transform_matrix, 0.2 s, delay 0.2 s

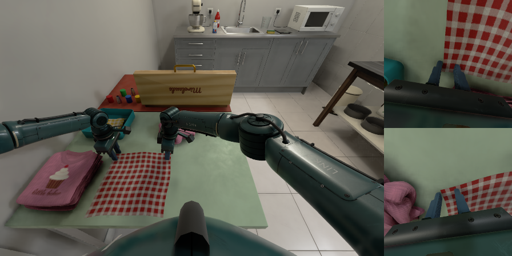R 516 106 814, -1 16 -99, -100 1 1, 30. L 513 334 813, 0 0 -100, -100 2 0, 27. Base. Head 0 43. Camera 111 -1 1348, 73 0 -68, 0 -100 0
right matrix: -0.008 -1.000 -0.011 0.516 -0.987 0.006 0.160 0.106 -0.159 0.012 -0.987 0.814; gripper: 0.030
left matrix: -0.018 -1.000 0.000 0.513 -1.000 0.018 0.001 0.334 -0.001 0.000 -1.000 0.813; gripper: 0.027
base: 0.000 0.000 0.000
head: -0.001 0.752

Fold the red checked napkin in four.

right matrix: -0.008 -1.000 -0.011 0.513 -0.987 0.006 0.159 0.107 -0.159 0.012 -0.987 0.811; gripper: 0.022
left matrix: -0.019 -1.000 0.000 0.509 -1.000 0.019 0.000 0.334 0.000 0.000 -1.000 0.810; gripper: 0.019
